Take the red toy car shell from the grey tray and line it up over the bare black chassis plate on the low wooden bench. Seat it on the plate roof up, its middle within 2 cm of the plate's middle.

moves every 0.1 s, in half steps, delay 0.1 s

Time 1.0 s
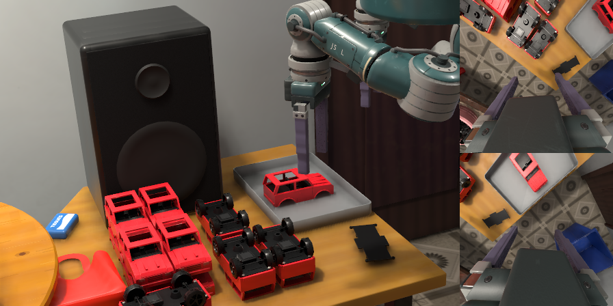C524 R559633614500600500542500591080e590583659 L522631538500600500542500591080e561589502

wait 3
Re500498500 Le498508502
R505500509 L501504510500498500500
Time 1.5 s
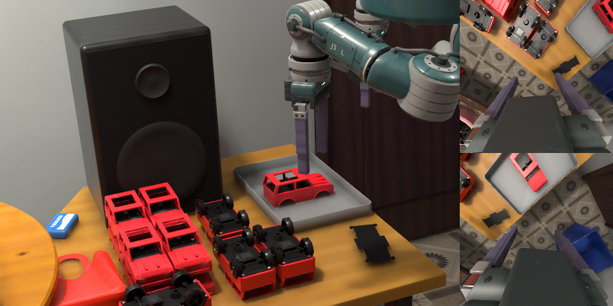C524 R559633614500600500542500591080e590583659 L522631538500600500542500591080e561589503

R517500537 L499514536502492502500
R527500561 L498524568501484506500
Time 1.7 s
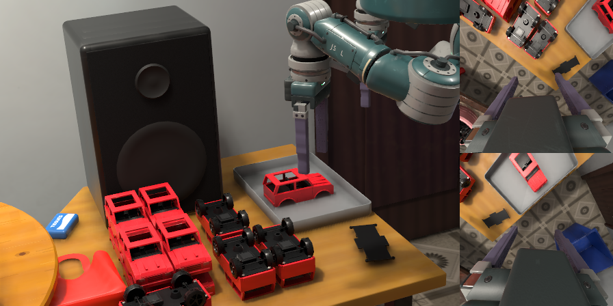C524 R559633615500600500542500591080e590583660 L522631538500600500542500591080e560590503

R530500569 L498532595503476507500
R526500556 L498536609503474507500
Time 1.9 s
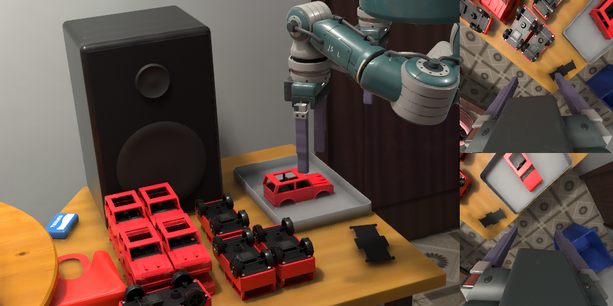C524 R563633622500600499542501591080e595584669 L522634547497600500535501594080e556592508

R514500530 L496538613503474508500
L496538611503474510500
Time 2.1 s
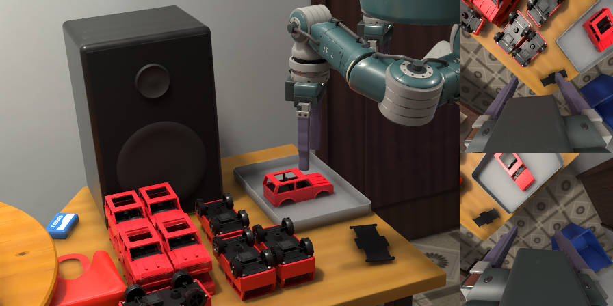C524 R565633628500600500542500591080e597584672 L521638558495600501526500597080e551594515

R500500498 L496538609503472510500
L496540611503472508500
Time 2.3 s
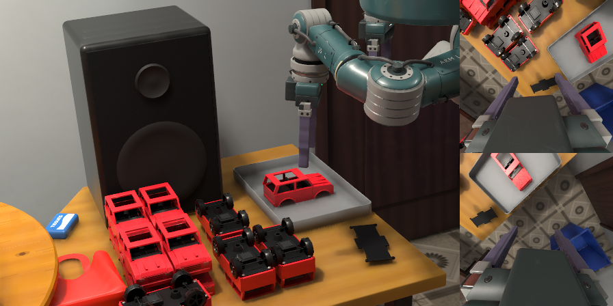C524 R565633628500600500542500591080e597584672 L521642570491600501517501599080e548597523

L496538613503472508500
L496538613503472508500
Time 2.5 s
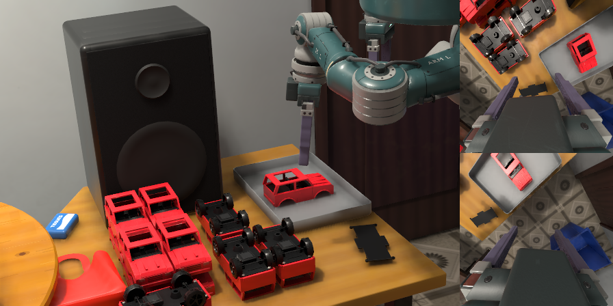C524 R565633628500600500542500591080e597584672 L521646581489599500507501600080e545600532

L496538611501472510500
R500500500 L496540609501472510500
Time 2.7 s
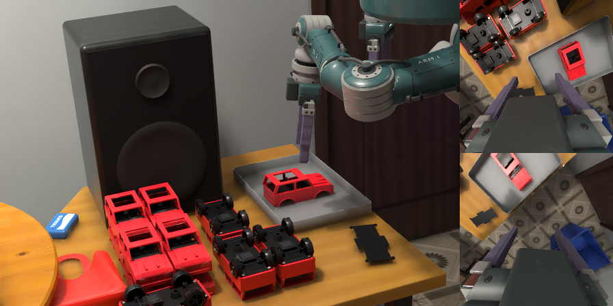C524 R565633628500600500542500591080e597584672 L520649590487599500500500600080e544601538

L496540611501472510500
L497546605501474510500
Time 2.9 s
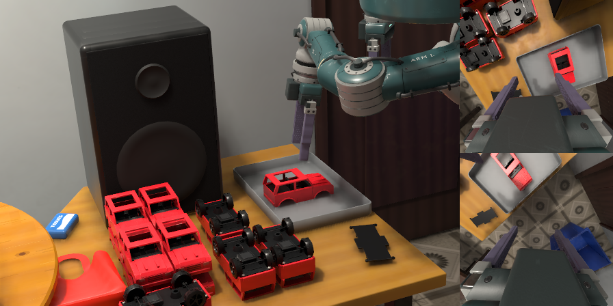C524 R565633628500600500542500591080e597584672 L520653601483599498490501599080e544602549

L497558589499476510500
L497566564499478508500
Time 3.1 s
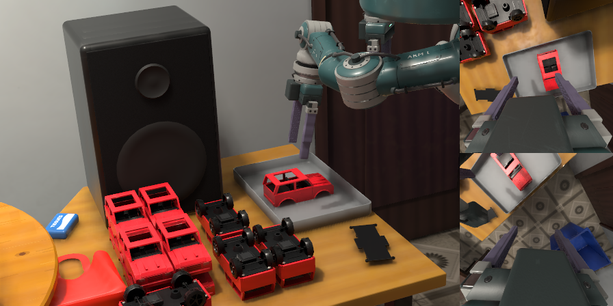C524 R565633628500600500542500591080e597584672 L520659614480598495478500598080e548605566

L497566536499480506500
L496554514501486506500
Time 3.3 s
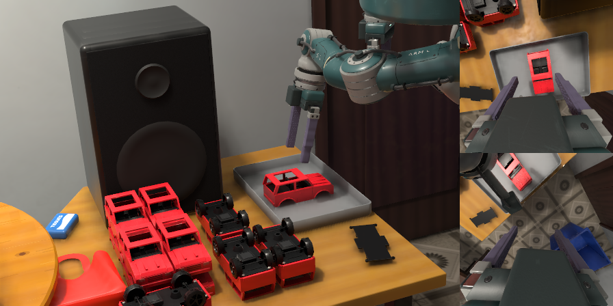C524 R565633628500600500542500591080e597584672 L520664619479597493472501596080e550606571

L496530501
hold
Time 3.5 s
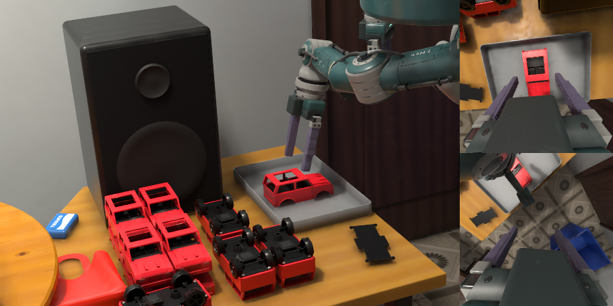C524 R565633628500600500542500591080e597584672 L520670621477597492467500594080e553608574

L498500500500500500500
hold
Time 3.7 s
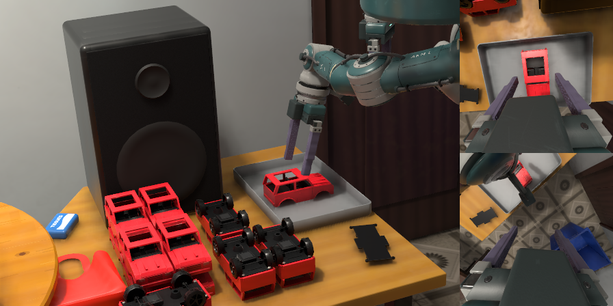C524 R565633628500600500542500591080e597584672 L519671621476597492466500594080e553609574

L500500500
L500506498
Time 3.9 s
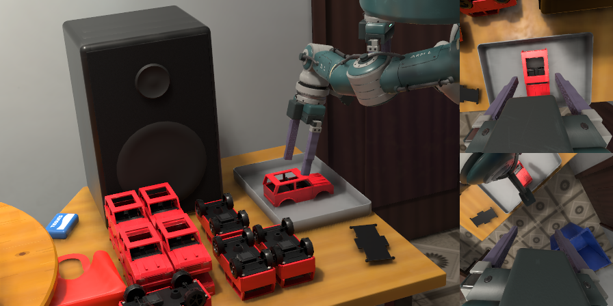C524 R565633628500600500542500591080e597584672 L519671621476597492466500594080e553608574

L498526498
L498544500
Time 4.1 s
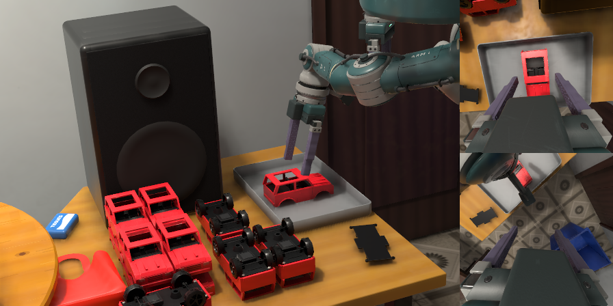C524 R565633628500600500542500591080e597584672 L519672621476597492466500594080e554609575

L500554500
L502552500
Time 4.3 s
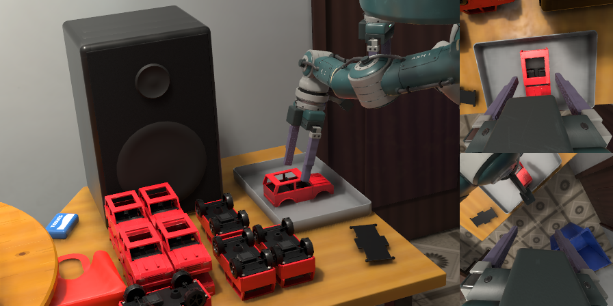C524 R565633628500600500542500591080e597584672 L519676621477597492466500594080e554610575

L500544500
L498530502
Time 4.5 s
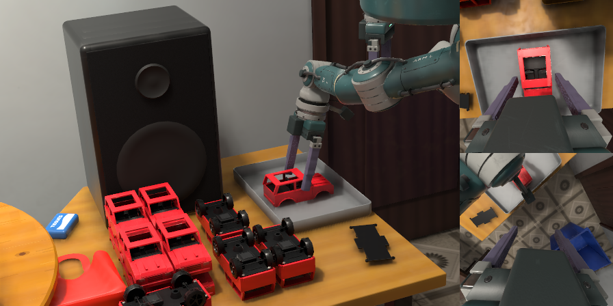C524 R565633628500600500542500591080e597584672 L519683621477597492466500594080e557613577

L500516500
hold
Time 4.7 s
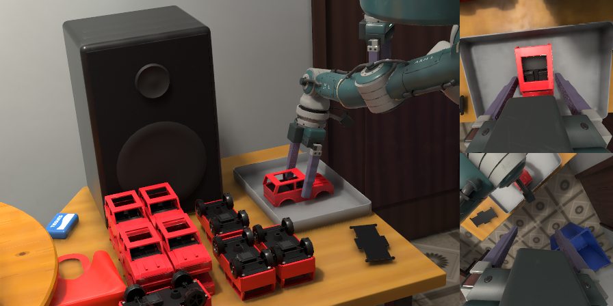C524 R565633628500600500542500591080e597584672 L519685621477597491466500594080e558614578

L500500500
L498498500500500500496
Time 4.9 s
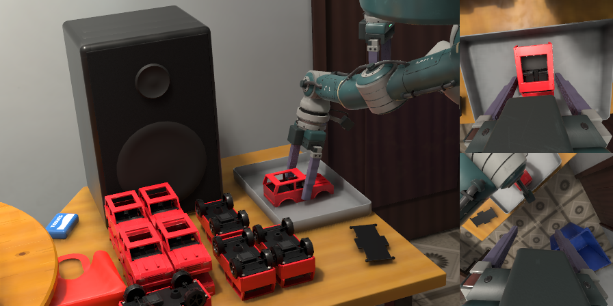C524 R565633628500600500542500591080e597584672 L519686621476597492466500594080e558614578

L500498502
hold
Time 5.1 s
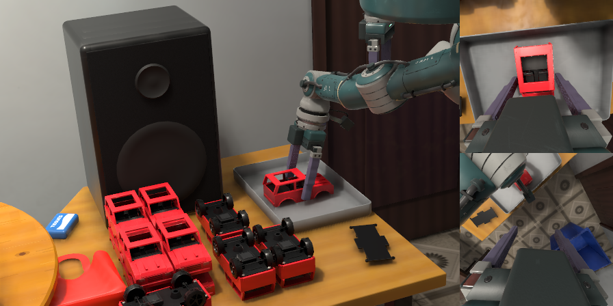C524 R565633628500600500542500591080e597584672 L519685621477597492466500594080e558614578

hold
L500500500500500500496
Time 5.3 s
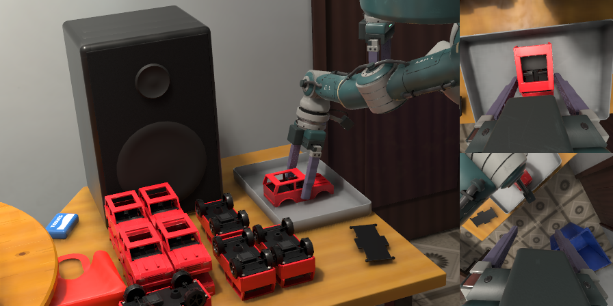C524 R565633628500600500542500591080e597584672 L519685621477597492466500594076e558614578

hold
L500500500500500500496
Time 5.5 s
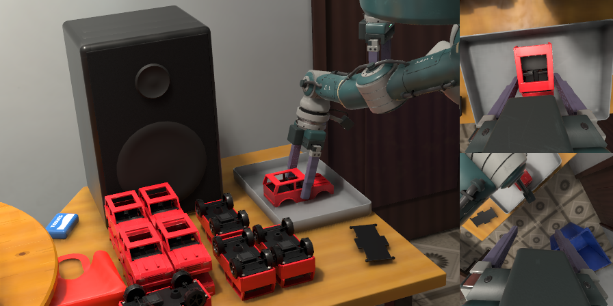C524 R565633628500600500542500591080e597584672 L519685621477597492466500594072e558614578

hold
L500500500500500500496
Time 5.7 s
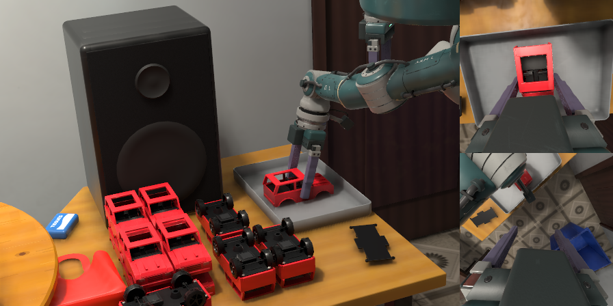C524 R565633628500600500542500591080e597584672 L519685621476597492466500594068e558614578

hold
L500500500500500500496
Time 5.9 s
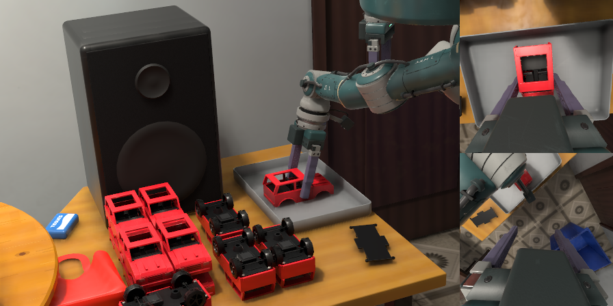C524 R565633628500600500542500591080e597584672 L519685621476597492466500594066e558614578

hold
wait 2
L500472500
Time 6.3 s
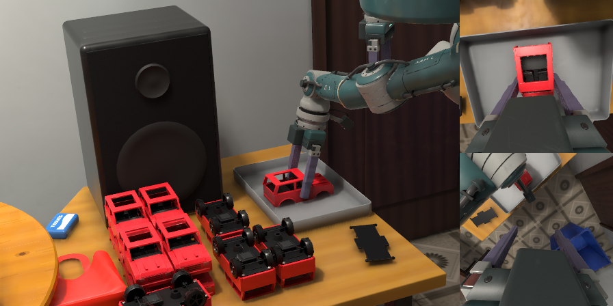C524 R565633628500600500542500591080e597584672 L519685621476597492466500594066e558614578

L500444500500504500500
L498432500500516500500
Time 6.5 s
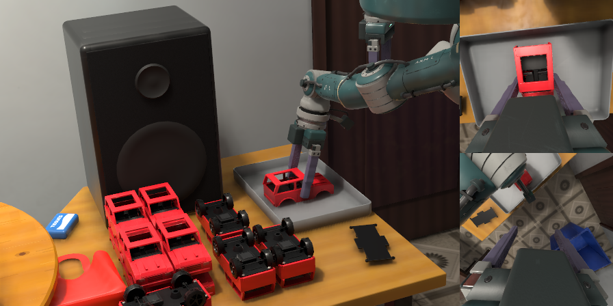C524 R566633628500600500542500591080e597584672 L520682621476597492467500594066e556612576

L501440496500530500500
L506446489500538500500
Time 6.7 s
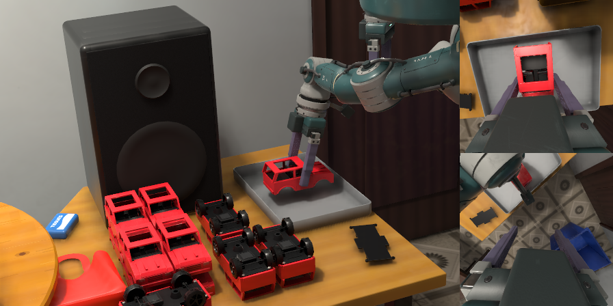C524 R565633628500600500542500591080e597584672 L519675621476597494473500596066e553611572

L511452479498538498500
L517462468498538498500
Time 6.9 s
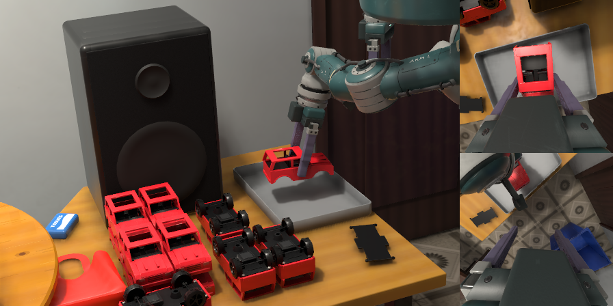C524 R565633628500600500542500591080e597584672 L520671620475597497484499599066e551610569

L520472460500540500500
L525486455500538500500
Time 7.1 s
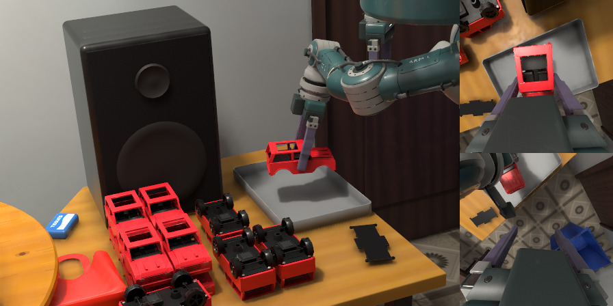C524 R565633628500600500542500591080e597584672 L521666617475597500497500600066e549609563

L527494451498538500500
L527498451498538498500e492496432
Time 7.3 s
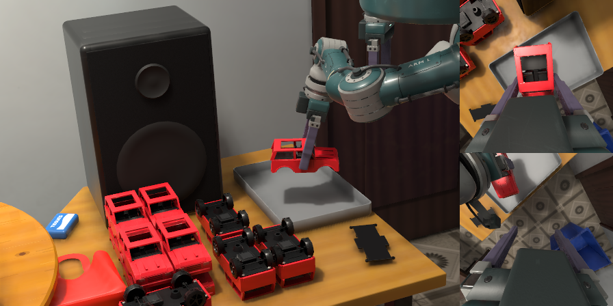C524 R565633628500600500542500591080e597584672 L524664612475597504514499599066e546610552

L527500451498538498500e496494431
L527502451500538498500e500494431
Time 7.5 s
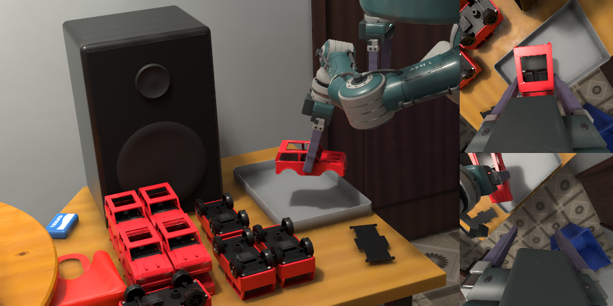C524 R565633628500600500542500591080e597584672 L526664608475597506525500597066e546610549

L527502451500538500500
L528500449500540500500
